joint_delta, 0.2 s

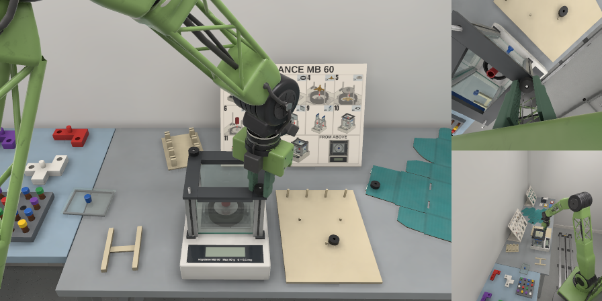R joints 15 22 117 0 41 165, 679 -169 200, 0 0 -100, 0 -100 0, 24. Torso joints 577. Base. Camera 141 -451 814, 64 44 -64, 56 -83 -1

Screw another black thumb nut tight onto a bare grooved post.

R501500501500500459510
